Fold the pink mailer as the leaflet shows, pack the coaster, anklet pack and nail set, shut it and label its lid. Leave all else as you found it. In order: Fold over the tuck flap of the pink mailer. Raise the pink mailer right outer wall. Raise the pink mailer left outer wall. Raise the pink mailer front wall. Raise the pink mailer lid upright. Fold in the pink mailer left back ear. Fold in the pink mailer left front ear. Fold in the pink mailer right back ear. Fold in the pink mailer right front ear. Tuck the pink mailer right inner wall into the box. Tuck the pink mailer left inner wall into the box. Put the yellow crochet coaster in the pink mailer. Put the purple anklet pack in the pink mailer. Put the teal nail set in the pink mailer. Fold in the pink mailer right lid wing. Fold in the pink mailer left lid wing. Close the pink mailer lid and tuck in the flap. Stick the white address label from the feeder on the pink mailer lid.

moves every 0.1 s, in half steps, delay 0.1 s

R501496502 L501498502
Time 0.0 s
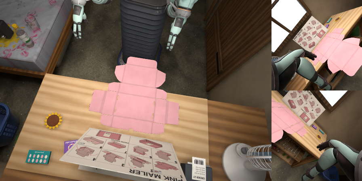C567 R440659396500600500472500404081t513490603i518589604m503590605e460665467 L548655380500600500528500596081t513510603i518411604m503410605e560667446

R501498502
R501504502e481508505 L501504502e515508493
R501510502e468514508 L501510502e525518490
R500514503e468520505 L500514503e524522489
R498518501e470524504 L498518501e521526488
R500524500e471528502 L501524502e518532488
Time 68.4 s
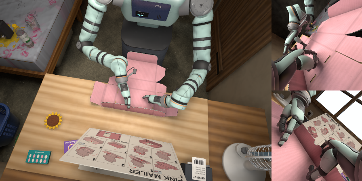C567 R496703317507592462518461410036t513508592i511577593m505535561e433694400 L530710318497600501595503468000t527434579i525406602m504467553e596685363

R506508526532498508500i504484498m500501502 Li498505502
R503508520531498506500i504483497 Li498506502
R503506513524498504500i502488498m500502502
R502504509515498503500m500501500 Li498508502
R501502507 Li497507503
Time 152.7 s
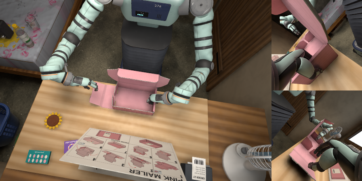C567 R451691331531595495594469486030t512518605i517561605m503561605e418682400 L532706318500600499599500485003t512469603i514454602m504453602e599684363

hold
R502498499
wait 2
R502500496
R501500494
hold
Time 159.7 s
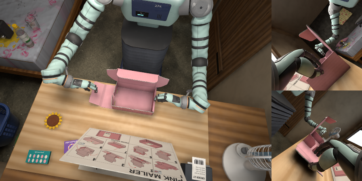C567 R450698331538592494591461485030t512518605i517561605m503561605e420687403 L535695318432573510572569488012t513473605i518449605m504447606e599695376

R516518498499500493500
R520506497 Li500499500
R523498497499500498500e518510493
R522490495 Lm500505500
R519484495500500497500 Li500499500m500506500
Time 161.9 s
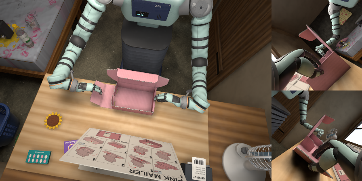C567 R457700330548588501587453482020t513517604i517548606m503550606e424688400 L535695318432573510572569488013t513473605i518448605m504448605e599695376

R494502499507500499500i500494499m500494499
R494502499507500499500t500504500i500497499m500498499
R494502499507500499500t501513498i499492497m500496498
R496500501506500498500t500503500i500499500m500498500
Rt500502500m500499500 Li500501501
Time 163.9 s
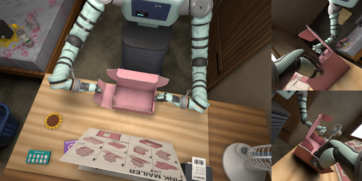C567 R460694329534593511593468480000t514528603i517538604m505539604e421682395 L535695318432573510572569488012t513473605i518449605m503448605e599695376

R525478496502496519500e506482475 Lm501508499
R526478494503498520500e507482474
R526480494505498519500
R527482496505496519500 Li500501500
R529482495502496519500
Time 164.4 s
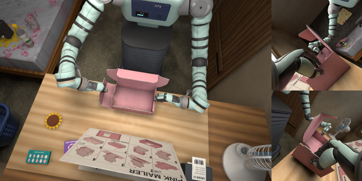C567 R467689328516598515597487482000t514528603i517538604m505539604e422676388 L535695318432573510572569488013t513473605i518448605m504448605e599695376

R529484495502496519500 Lm500508498
R530488496503496520500
R532492495503496520500
R533492494502496519500
R532494495502498516500 Lm500508499
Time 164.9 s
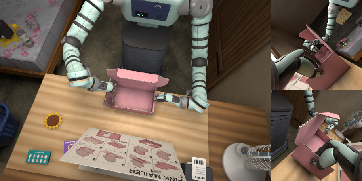C567 R474687327497598518599505485000t514528603i517538604m505539604e425670381 L535695318432573510572569488012t513473605i518448605m504448605e599695376

R532496495503498513500
R532500495502498512500
R532502495502498509500 Lm500508499
R532504495501498507500e530502484
R532508495499498506500
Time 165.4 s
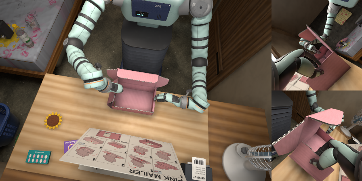C567 R482686326483597520597519488000t515528603i517539604m505538604e430664375 L535695318432573510572568488013t513473605i518448605m503448605e599695376

R529510495502498506500
R527512496502498506500t500519493i498485492m499496498
R520514497
hold
R503506500500500497500t500521492m500499499 Lm501509499
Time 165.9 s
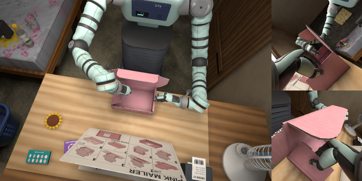C567 R489687324476595521596527489000t515526603i518539604m504537603e437663370 L535695318432573510572569488013t513473605i518448605m503448605e599695376

hold
hold
hold
Lm500509499
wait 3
R500500500500500500500
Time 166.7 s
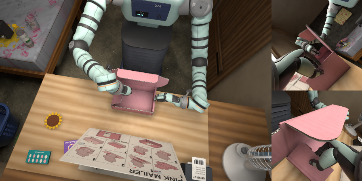C567 R489687324475595521596528489000t515526603i518539604m504537603e437663370 L535695318432573510572569488012t513473605i518448605m503448605e599695376

Rt499521492
R502500499
hold
Rt499513496i499491496m500499500 Lm501509499
Rt500502499i500498499m500499500
Rt500499500i501500500m500501500
Rt500499500i502501500m500502500
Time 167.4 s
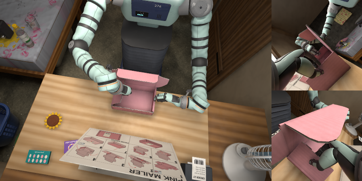C567 R489687324474594521595529489001t515525603i516539604m504537604e437662370 L535695318432573510572569488012t513473605i518448605m504448606e599695376

Rt500499500i501502500m500503500
Rt500499500i500503500m500504500 Lm500510498
Rt499493500i501512500m500512500
Rt498486501i500519501m500517501
Rt497479500i500522501m500519502 Lm500510497
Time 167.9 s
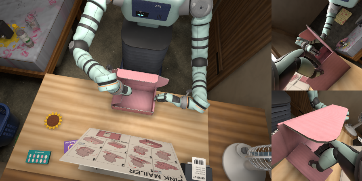C567 R490687324475595521595528489009t515522603i518543605m504542603e437663370 L535695318432573510572569488013t513473605i518448605m504448606e599695376

Rt497478499i499519500m500519501
Rt497482498i500512500m500515501
Rt499489498
R497496500500500497500t500495499
R493486501499500496500t501500500i500501500 Lm501510498
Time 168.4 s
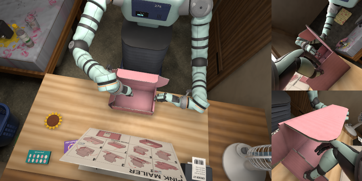C567 R489687324475595521595528489062t512494603i518568605m503568605e437663370 L535695318432573510572569488012t513473605i518449605m503448605e599696376

R490476503t500504501
R487468503t499506501
R487466503t500508502
R487466503t500507501
R475470504499500496500t501506501
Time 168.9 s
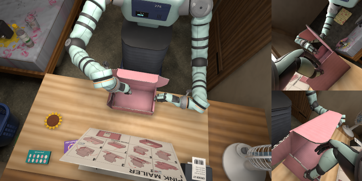C567 R487680325477595520596526489059t512498603i518569605m503569605e434659370 L535695318432573510572569488013t513473605i518449605m504448605e599695376

R451478509493502488500t500505500 Lm500511497
R424488514486502476500t500504500e443536550
R395498519480502465500t500505500e434560578
R384506521476504460500t500505500e439566590
R395510519477504462500e456562583
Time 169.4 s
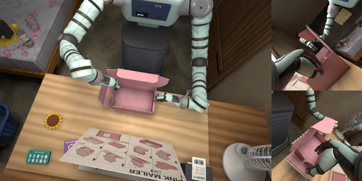C567 R471676328494599510599507486052t513505604i518569605m503570605e421664381 L535695318432573510572569488012t513473605i518449605m503448605e599695376

R420520515484502464500e481556566
R455538508490500465500 Lm501511498
R478550502494500467500
R488550502496500470500
R491538502498500476500 Li499499500
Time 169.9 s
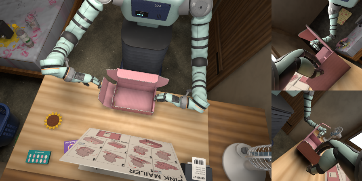C567 R454683331529595495594470485048t513509604i518569605m503570605e417680398 L535695318432573510572568488012t513473605i518449605m503448605e599695376

R496518501500500487500
hold
R502500499
Li501500500
Li501501500
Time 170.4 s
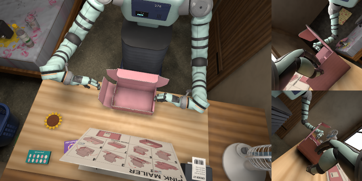C567 R453688331540591494590460485048t513509604i518569605m503570605e419684401 L535695318432573510572569488013t513473605i517448605m504448605e599695376

hold
R502500499
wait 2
R518500496498500494500
R532500492497500487500
R538500493497500487500
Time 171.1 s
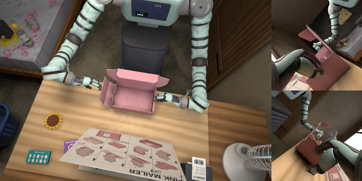C567 R456688330543590493589457486048t513509604i518569605m503569605e420685400 L535695318432573510572569488012t513473605i518448605m504448605e599695376

R538500493497500487500
R538500493498500488500e532520492
R539500494500500490500
R539500494500500490500
R535502493497500490500
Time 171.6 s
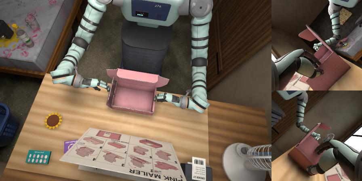C567 R468688328553584492583446487048t513509604i518569605m503570605e429691399 L535695318432573510572569488012t513473605i518448605m504448605e599695376

R532506495497500490500
R529508495498500491500
R529508495498500491500 Lm500511497
R531508494499500493500
R528510493500500500500
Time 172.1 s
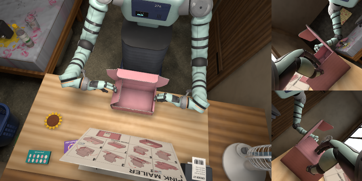C567 R476690327560579490578439488048t513509604i518569605m503569605e435694399 L535695318432573510572569488012t513473605i518448605m503448605e599695376

R525512493501500507500
R516506495
hold
hold
Rm500502500
R502502499501500502500
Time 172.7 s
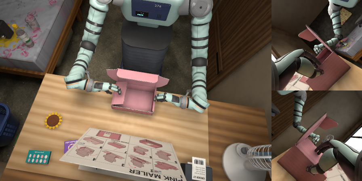C567 R480692326558581490580441488048t513509604i518569605m504569605e438695398 L535695318432573510572569488012t513473605i518448605m503448605e599695376

R506506498503500513500e504498492
R510512497506500526500
R515516496505500532500
R515516496505500535500
R513518497506500536500m499501501
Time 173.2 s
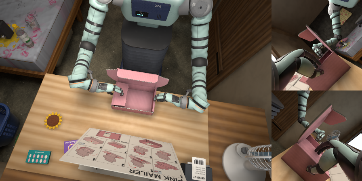C567 R482695326541591493590458486048t513509604i518569605m504570605e438694395 L535695318432573510572569488012t513473605i518448605m503448605e599696375

R513520497506500536500
R512522498505500535500e505486481
R509522498506500533500e508486481 Lm501511498
R506520498506500531500m500499500
R506516498504500527500m501498500
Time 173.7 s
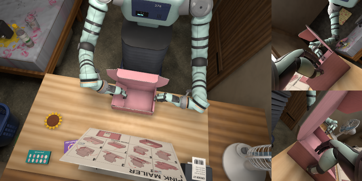C567 R484702325507600499599493485049t513509604i518570605m503571606e437688389 L535695318432573510572569488013t513473605i518448605m503448606e599695376

R503510500502502516500 Lm501511497
R500502500
R499500498500500500500i499500500
Rm500499500
Rt500503500 Li499501499
R498502501500500503500t500505500
